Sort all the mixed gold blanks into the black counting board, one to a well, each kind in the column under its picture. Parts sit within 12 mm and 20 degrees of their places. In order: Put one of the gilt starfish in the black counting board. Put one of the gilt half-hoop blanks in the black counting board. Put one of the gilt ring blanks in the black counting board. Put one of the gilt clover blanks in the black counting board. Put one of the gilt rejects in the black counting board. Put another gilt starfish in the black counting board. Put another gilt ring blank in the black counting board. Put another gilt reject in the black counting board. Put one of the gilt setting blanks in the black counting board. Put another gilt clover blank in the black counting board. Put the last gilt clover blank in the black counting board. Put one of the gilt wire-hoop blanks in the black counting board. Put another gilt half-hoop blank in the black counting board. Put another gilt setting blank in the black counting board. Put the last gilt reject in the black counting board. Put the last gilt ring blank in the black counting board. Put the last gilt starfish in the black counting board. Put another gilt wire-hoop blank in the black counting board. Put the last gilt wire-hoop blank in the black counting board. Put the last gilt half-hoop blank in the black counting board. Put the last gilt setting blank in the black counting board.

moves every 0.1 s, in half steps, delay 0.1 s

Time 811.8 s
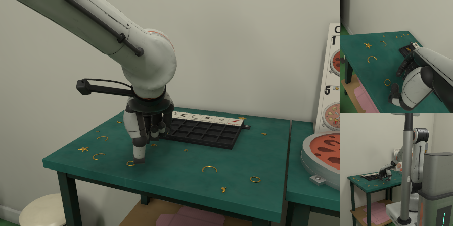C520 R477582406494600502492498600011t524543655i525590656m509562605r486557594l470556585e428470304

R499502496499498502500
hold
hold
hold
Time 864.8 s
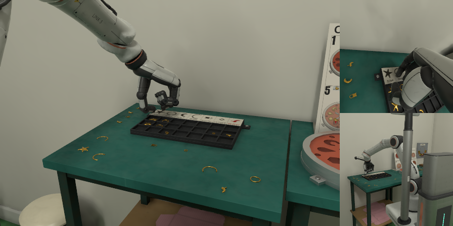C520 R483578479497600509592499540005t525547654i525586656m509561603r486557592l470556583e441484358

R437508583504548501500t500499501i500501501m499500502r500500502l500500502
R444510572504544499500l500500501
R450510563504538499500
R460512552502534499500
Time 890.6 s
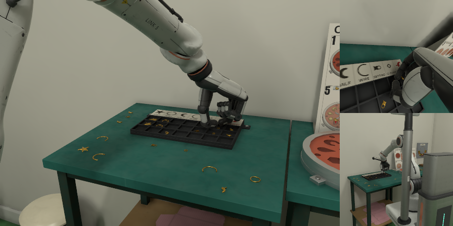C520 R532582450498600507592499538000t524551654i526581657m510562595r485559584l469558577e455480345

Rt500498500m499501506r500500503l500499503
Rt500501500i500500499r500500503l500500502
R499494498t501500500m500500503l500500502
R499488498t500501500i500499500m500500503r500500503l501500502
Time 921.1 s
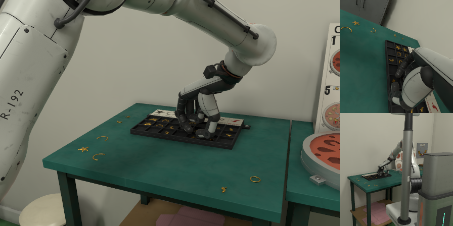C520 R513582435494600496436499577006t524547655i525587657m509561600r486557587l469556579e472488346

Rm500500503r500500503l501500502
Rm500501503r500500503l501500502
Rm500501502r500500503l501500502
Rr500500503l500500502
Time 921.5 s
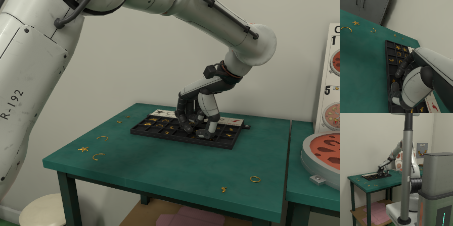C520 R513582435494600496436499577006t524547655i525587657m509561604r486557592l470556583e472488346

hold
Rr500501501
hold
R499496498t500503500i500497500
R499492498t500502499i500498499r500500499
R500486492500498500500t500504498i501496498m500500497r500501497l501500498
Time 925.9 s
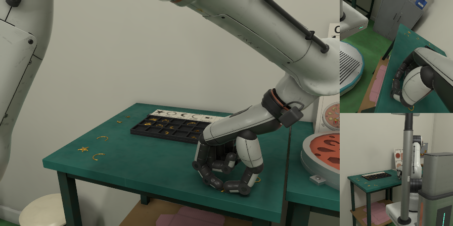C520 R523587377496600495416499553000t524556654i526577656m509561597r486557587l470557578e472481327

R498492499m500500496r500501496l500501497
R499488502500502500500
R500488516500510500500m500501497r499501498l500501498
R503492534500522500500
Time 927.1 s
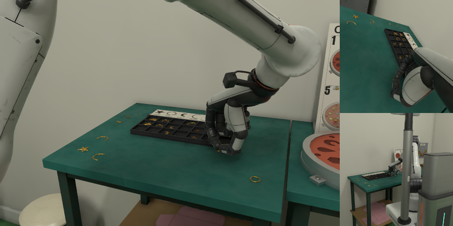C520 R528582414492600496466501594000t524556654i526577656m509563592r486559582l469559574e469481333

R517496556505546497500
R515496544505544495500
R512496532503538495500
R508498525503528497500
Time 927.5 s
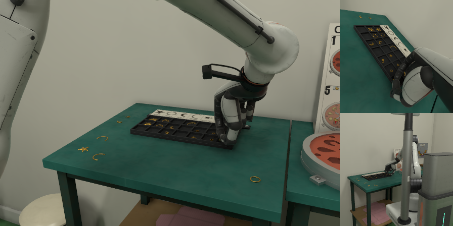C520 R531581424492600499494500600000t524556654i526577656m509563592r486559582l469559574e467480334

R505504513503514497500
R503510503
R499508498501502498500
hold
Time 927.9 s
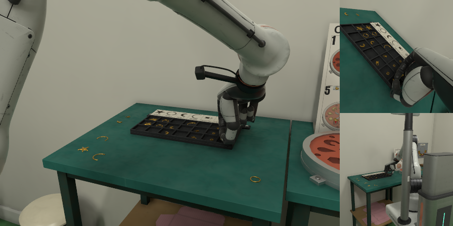C520 R532583427492600501504500600000t524556654i526577656m509563592r486559582l469559574e466480334

hold
hold
R500498500t500501499i500498499
R501496502t499500500i500499500
R500494500t500499500i500501500
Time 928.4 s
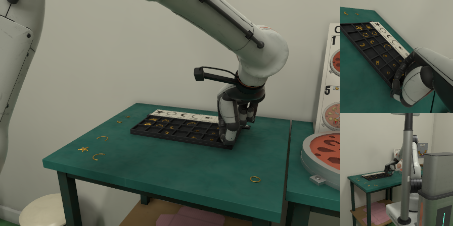C520 R532583427493600501504499600000t524556654i526577656m509563592r486559582l469559574e465480334

Rt500498500i500502500
R499496498t501497500i500503500
Rt500495500i499506500m500500503r500498504l500499502
Rm499501506r500498506l499500504
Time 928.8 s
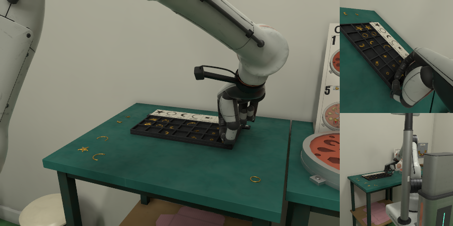C520 R532582427493600501504499600000t525553654i526580656m509563592r486559582l469559574e465480334

Rt500497500m500497508r500499505l501498507
Rt500498500i500502500m500498506r500500503
R499492498t500494500i499505500m500500503r500500503l501499503
R500484494t500494500m500500503r500500503l500500502
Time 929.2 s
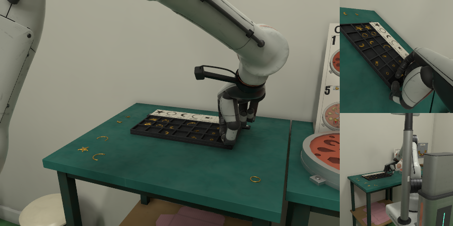C520 R532582427493600501504499600002t524549654i525585657m509561600r486558589l470556581e465480334

R506480474m500500503r500500503l500500502
R514482449i500501500m500500503r500500503
R523490420500502500500m499500503r500500503l501499502
R526496402
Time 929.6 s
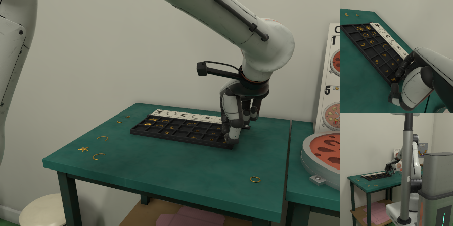C520 R534579422493600501504499600010t524544654i525589657m509561603r486557592l469556583e464478331

R529504395500502500500m500500502
R530508393m500501501
R527510398
R522512412497502503500
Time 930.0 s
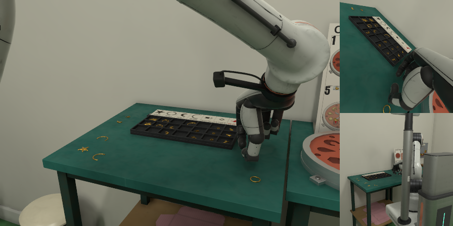C520 R541580397494600503506498600011t524544654i525590657m509561605r486557594l470555585e462476322

R517518431
R513520453
R506514474
R502504491498500499500
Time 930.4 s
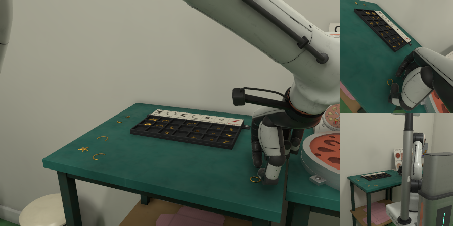C520 R544583385493600502507498600011t524544654i525590657m509562605r486557594l470555585e463476319

hold
R498498501
hold
hold
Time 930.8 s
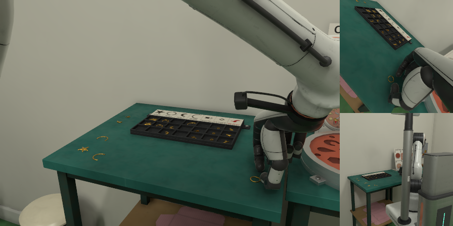C520 R545584384493600501507499600011t524544654i525590657m509562605r486557594l470555585e464476319

hold
R498500501
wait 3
R486504502
R475512507
R479514506
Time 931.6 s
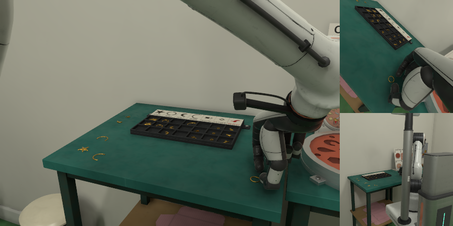C520 R543585384493600501507499600011t524544654i525590657m509562605r486557594l470555585e462475319

R492510502
hold
hold
Rt500503500i500498500
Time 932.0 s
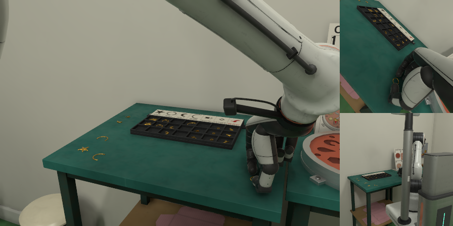C520 R541587385493600501507499600010t524544654i525589656m509562605r486557594l470555585e462475319

Rt500505500i500496500
hold
Rt500503500i500496500
Ri500496501
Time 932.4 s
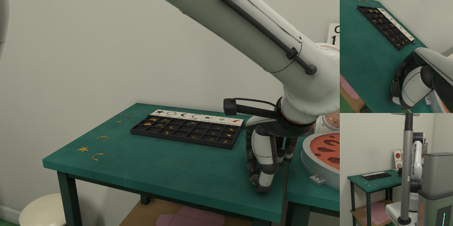C520 R541587385493600501507499600004t524548654i525586656m509562605r486557594l470555585e462475319

Rt500502501i500496501
Rt500503500i500496500
R499502498500500500500t500500499i500499499m500500499r500500499l500500499
Rm500500497r500500497l500500497
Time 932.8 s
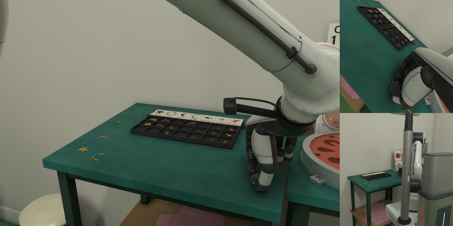C520 R541586385493600502507499600003t524549655i525584657m509562605r486557594l470555585e462475319

Rm500500496r500500496
Rt500502500i500498500m500500496r500500496l501501497
hold
hold
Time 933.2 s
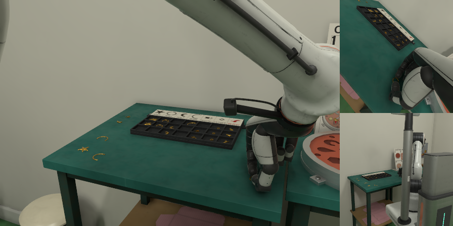C520 R541587385493600502507499600003t524549654i525584656m509562600r486557589l470556581e462475319

R499492498
R496488499
R482486511t500501499m500500499r500501499l500500499
R465490526
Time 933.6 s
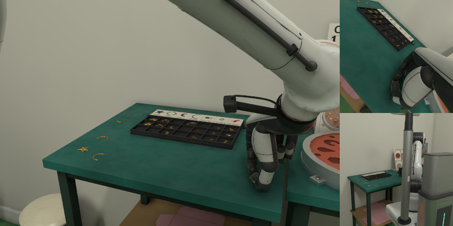C520 R541585385493600501507499600003t524549655i525584657m509562600r486557589l470556580e462475319

R446494545
R427494560
R413490570
R404486577
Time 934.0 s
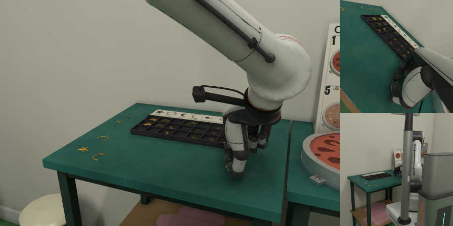C520 R528584396493600501507500600003t524548655i525584657m509562599r486558588l470557580e455473320

R402484577
R406486574
R404490577
R404494577
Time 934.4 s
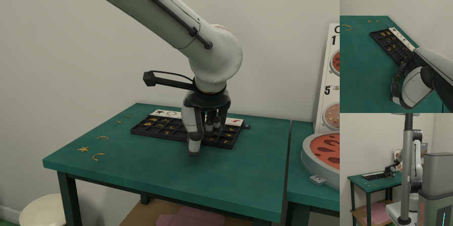C520 R504581416494600500507500600003t524548655i525584657m509562599r486558588l470557580e444471319

R404496577
R407498578
R425500577
R449498575
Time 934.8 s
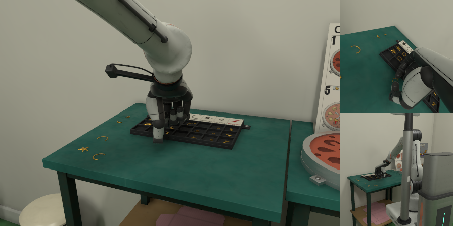C520 R485581433494600500507500600003t524548655i525584657m509562599r486558588l470556580e441471322

R478498568
R500498556
R511498543
R514498531
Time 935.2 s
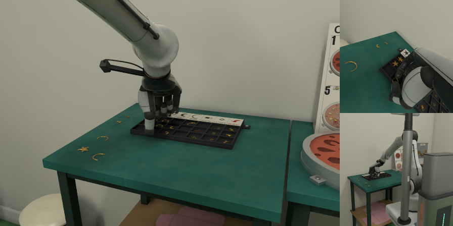C520 R483581445494600500507500600003t524548655i525584657m509562599r486558588l470557580e444472328

R510502514
R505506503
R501504498
hold
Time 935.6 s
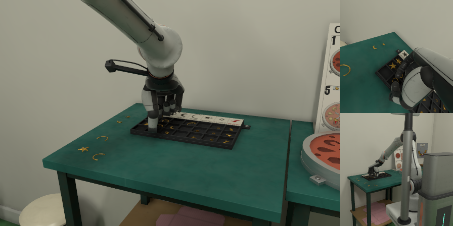C520 R484582448493600501507499600003t524548655i525584657m509562599r486558588l470557580e446474332

hold
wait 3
R501498498
hold
hold
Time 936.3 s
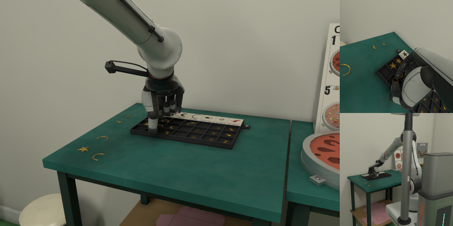C520 R484582448493600501507499600003t524548655i525584657m509562599r486558588l470557580e446474332

hold
R502498499t500501500i500499500
Rt499500500i500499500
Rt500499500i500501500
Rt500498500i500502500
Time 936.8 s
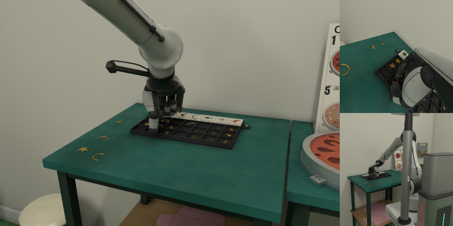C520 R485582448493600501507499600003t524548655i525584657m509562599r486558588l470557580e446474332

Rt500496500i499505500m500500501r500500501l500500501
R499496498t500496500i499505500m500500503r500500503l500500502
hold
Rm500500503r500500503l500500502
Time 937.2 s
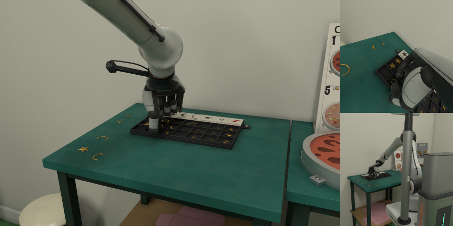C520 R485582448493600501507499600010t524544655i525589657m509562602r486558591l469556582e446474332

Rm500500503r500500502l500500502
Rm500500503r500499502
Rt500501500r500499502l501499501
R501492498l501499501
R497484495500502500500l501499501
R477482481500514500500
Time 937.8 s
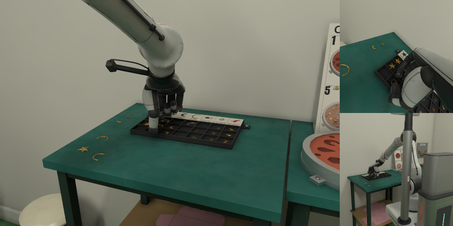C520 R485581448493600501508499600010t524544655i525590657m509561605r486557594l470555584e445473332

R455484468500526500500
R447488464500530500500
R450494467500528500500
R453498469499526498500
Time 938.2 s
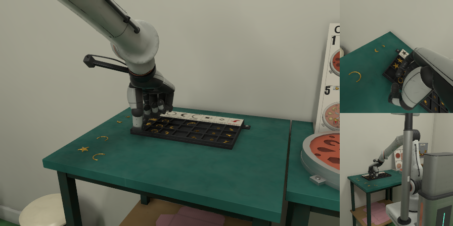C520 R475578441493600503528499596010t524544655i525590657m509561605r486557594l470555584e437470320

R455500470498524499500
R458500472498524501500
R460502473498522501500
R457502470498524501500
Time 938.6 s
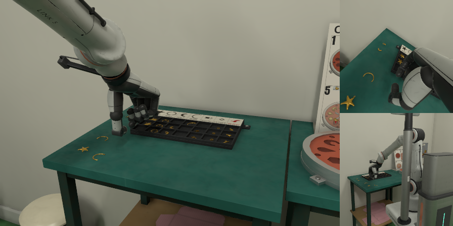C520 R465579435494600504546499589010t524544655i525590657m509561605r486557594l470555584e433470311

R457504470498524501500
R458504472500524500500
R453506469498528501500
R443508463498536501500
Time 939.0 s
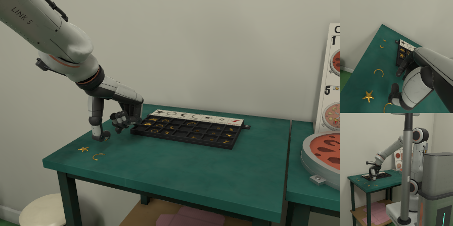C520 R456580429495600506562499578010t524544655i525590657m509561605r486557594l470555584e432470305

R438510460498542501500
R442514461498540501500
R450520466498536501500
R467518477496526501500
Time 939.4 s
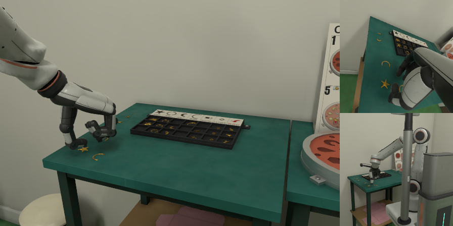C520 R445582422497600508581498559010t524544655i525590657m509561605r486557594l470555584e433470303

R487510489
hold
hold
hold
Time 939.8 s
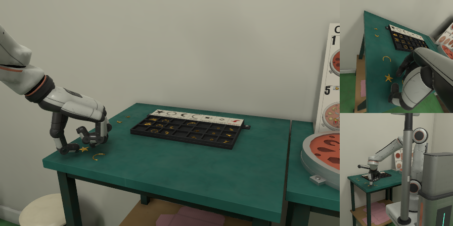C520 R442584420498600507585498552010t524544655i525590657m509561605r486557594l470555584e433470305

hold
hold
R500500500
hold
hold
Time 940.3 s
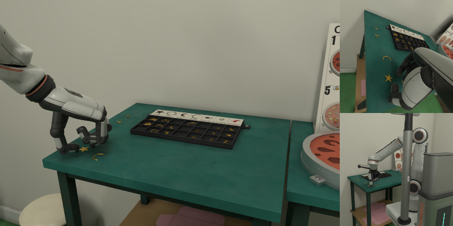C520 R442584420497600506585499552010t524544655i525590657m509561605r486557594l470555584e433470305

R500500500
R494506510500502500500
R491512521500504500500
R494516516
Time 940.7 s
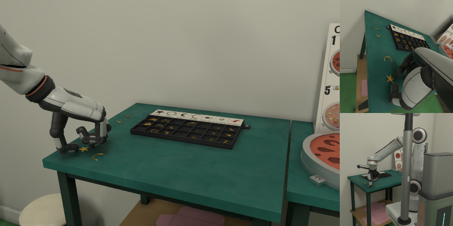C520 R440585422497600506586499551010t524544655i525590657m509561605r486557594l470555584e432470309

R499512504
R501506498
hold
Rt501500500
hold
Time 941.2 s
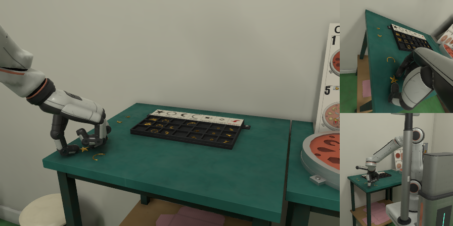C520 R440586423498600507586499551009t525545654i525589656m509561605r486557594l470555584e432470311

Rt500502500i500498500
Rt500504500i501496500
R499502498
Rt500503501i500496501
R501500498t500502501i500496501
Rt500502500
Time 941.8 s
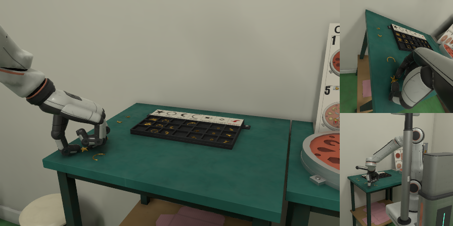C520 R440586424497600506586499551003t524548655i525585656m509561605r486557594l470555584e432470311

Rt500503500i500495500
Rt500504500i500495500
Rt500504500i500495500
Rt500504500i501495500
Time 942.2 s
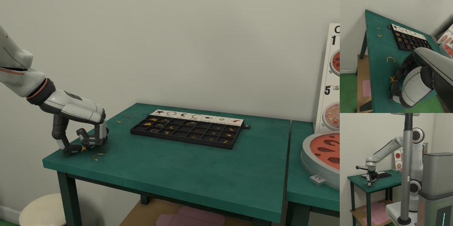C520 R440586423497600506586499551000t524552655i526580657m509561605r486557594l470555584e432470311

Rt500500499i500499499
Rt500502498i500498498m500500497r500501497l500501497
Ri500498498m500499495r500500496l501500496
Rt500503499i500497499r500500496l501501496
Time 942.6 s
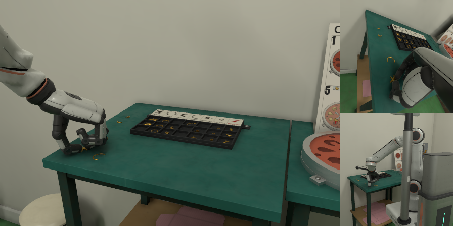C520 R440587423497600506586499551000t524552654i526579656m509562603r486557592l470556583e432470311

Rm500500495r500500496l501501496
Rm500500496r500500496
Rm500500496r500501496l500501497
R501498498m500501497
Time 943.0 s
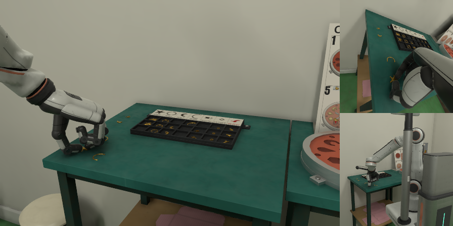C520 R440586423497600506586499551000t524552654i526579656m509561597r486557586l470557578e432470311

R501492498
R502488499r499501499
R517486508500496500500
R534488518500494500500t501502499m500500501
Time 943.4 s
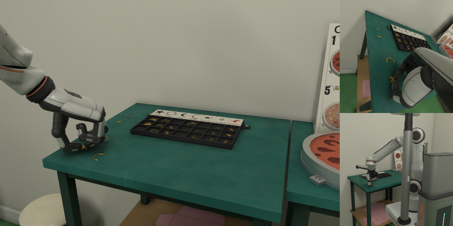C520 R440585424498600506586499551000t524552655i526579657m509562595r486558585l470557577e432470310

R556488531501492502500
R575486542502490499500r500501500l500500501
R587486550502492499500
R593486554502492499500
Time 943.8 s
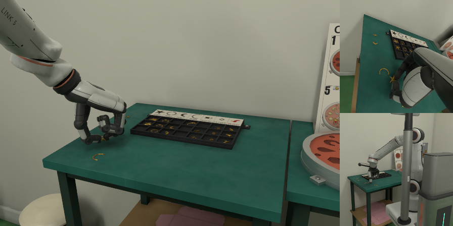C520 R456582433496600505582500557000t524552655i526579657m509562596r486559585l469558577e433470315

R584490555502492499500
R571494550503492497500
R551496545503492497500
R537496540503492497500
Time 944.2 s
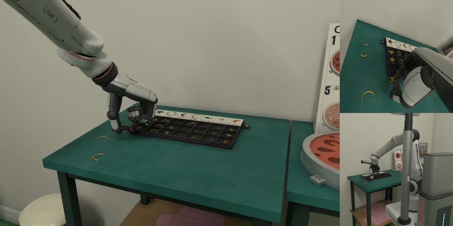C520 R471581443495600505578500562000t524552655i526579657m509562596r486559585l469558577e435471323

R525498531503492497500
R517500525502492499500
R509502512502496499500
R503506503
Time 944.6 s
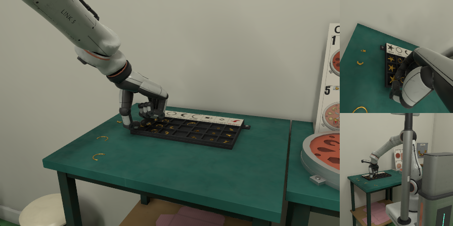C520 R476582450495600505574500567000t524552655i526579657m509562596r486559585l469558577e437472330

hold
R499500498
hold
hold
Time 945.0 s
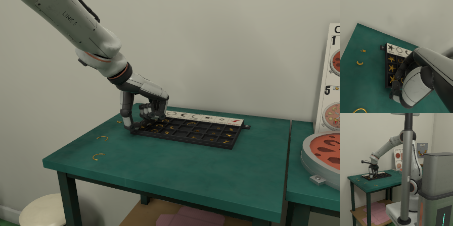C520 R476582450496600506574499567000t524552655i526579657m509562596r486559585l469558577e437472330

R501498498t500501500i500499500
R503498497t500499500i500499500
Ri500501500
R501496498t500498500i500502500
Rt500497500i500503500
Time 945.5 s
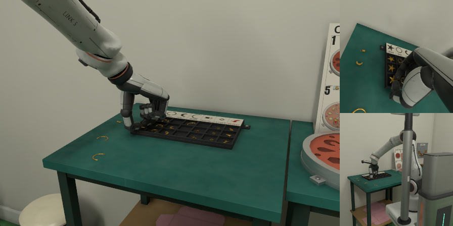C520 R476582450496600506574499567000t524551655i526579657m509562596r486559585l469558577e437472330

Rt500493500i499508500m500500503r500500503l500500502
Rt500492500i499510500m500500507
Rt500495500m499500507r500501504l500500502
Rm499499505r500500503l500500502
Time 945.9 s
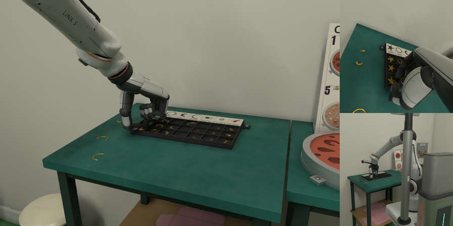C520 R476582450496600506575499567010t524544655i525589657m509562601r486559588l469558579e437472330

Rm500500503r500500503l500500502
Rm500500502l501500502
Rr500499502l501500502
R501496498l501499502
Rr500499502
